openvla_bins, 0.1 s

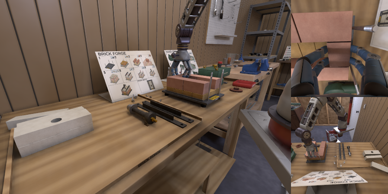R 217 -134 839, 1 94 33, -66 -25 71, 50, tips 18 -34 146, 18 32 146, -18 32 146, -18 -34 146. Base. Camera 1096, -1 -94 -34

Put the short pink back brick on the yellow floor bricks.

128 129 127 128 128 128 71 128 128 128 128 128 128 128 128 128 128 128 128 128 128 128
